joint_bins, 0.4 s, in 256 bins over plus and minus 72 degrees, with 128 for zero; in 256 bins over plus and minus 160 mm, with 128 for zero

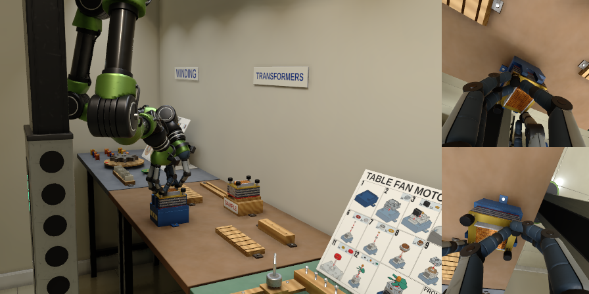R joints -60 -31 117 -26 -57 -130, 226 -34 947, -4 3 -100, -94 -35 3, 6, tips 0 -15 144, 12 0 142, -12 17 147. L joints -30 -21 111 28 -62 137, 304 32 947, -6 0 -100, 38 -92 -3, 11, tips 0 16 143, 12 -15 147, -12 -9 145. Torso joints 833. Base. Camera -216 -1375 1340, 43 88 -17, 90 -44 2

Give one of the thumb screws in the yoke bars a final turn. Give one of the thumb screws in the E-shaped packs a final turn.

137 127 128 155 136 83 19 128 123 130 128 133 132 128 125 128 121 126 130 106 139 165 28 128 133 130 128 133 127 128 123 130 128 128 128 128
